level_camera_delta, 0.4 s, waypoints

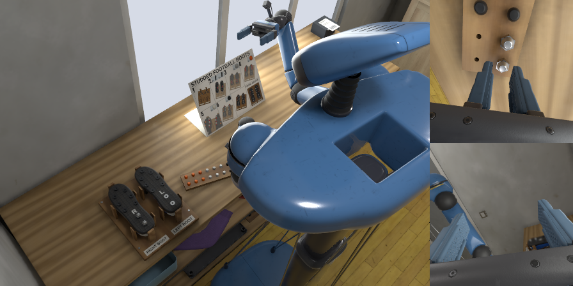R 173 943 1242, -64 -13 -76, -76 24 60, 94. L 187 1531 1121, -1 100 -1, -37 0 93, 25. Base. Camera 2388, 3 79 61, 100 -4 0

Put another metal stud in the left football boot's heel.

R499500499 L499526501501500500500 B500500500
